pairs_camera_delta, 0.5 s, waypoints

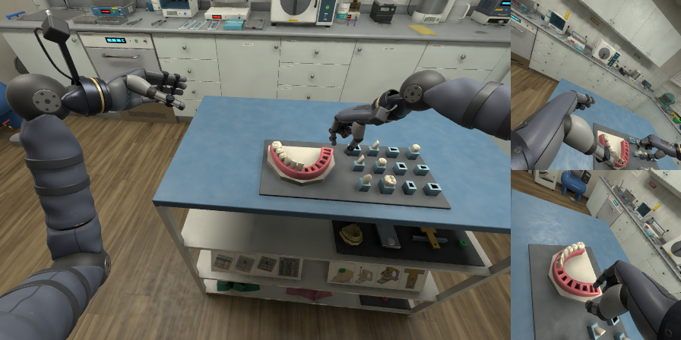R 231 -66 622, -3 69 72, -63 -57 53, 14, tips 15 26 125, 15 68 126, 6 44 74, -10 40 66, -22 39 60. L -159 -164 485, 92 12 36, 20 67 -72, 96, tips 15 12 123, 21 -106 124, 4 -106 125, -13 -107 122, -28 -104 102. Camera 525, 0 -69 -72

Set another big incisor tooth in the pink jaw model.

R: position x=+56 y=-9 z=+9 rotation rx=+13.2 ry=-12.8 rz=-28.5 grip=+1 thumb thumb_x=+0 thumb_y=+0 thumb_z=+0 index index_x=+0 index_y=+0 index_z=+0 middle middle_x=+0 middle_y=+0 middle_z=+0 ring ring_x=+0 ring_y=+0 ring_z=+0 little little_x=+0 little_y=+0 little_z=+0 | L: position x=+0 y=+0 z=+0
